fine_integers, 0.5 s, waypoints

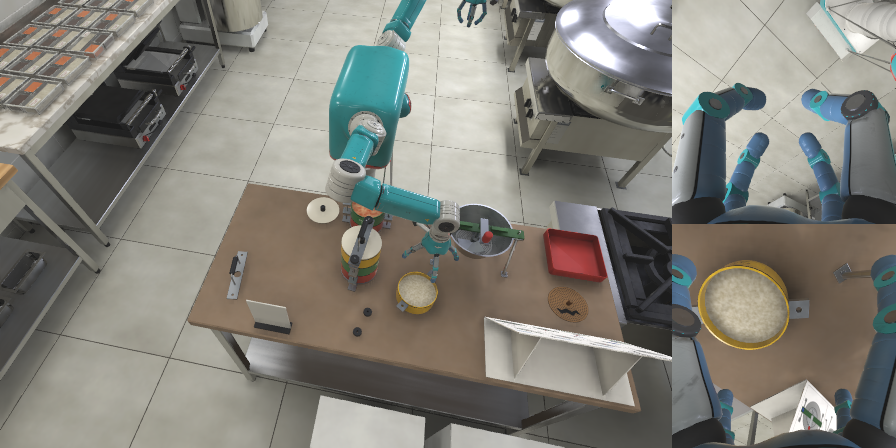R 307 -591 170, 0 0 -100, 99 17 0, 126, tips 0 -81 118, 81 0 118, 0 80 119, -80 0 118. L 327 368 448, 0 0 -100, 1 -100 0, 42, tips 0 28 123, 28 0 123, 0 -28 123, -28 0 123. Base. Camera 152 -1258 1201, -13 57 -81, 97 22 0
30737,-59066,16986,-20198,-24024,-39,12610,0,-8092,11845,8057,0,11849,0,8027,11884,-8039,0,11848,32696,36764,44755,31408,104,-11,4210,0,2766,12315,2784,0,12318,0,-2784,12318,-2783,0,12319,0,0,0

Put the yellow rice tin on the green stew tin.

29259,-64930,8968,-19517,-24651,-90,12610,0,-8160,11828,8126,0,11838,0,8121,11887,-8134,0,11807,32686,36752,44746,31410,104,-13,4210,0,2742,12282,2725,0,12332,0,-2725,12332,-2724,0,12333,0,5,-8
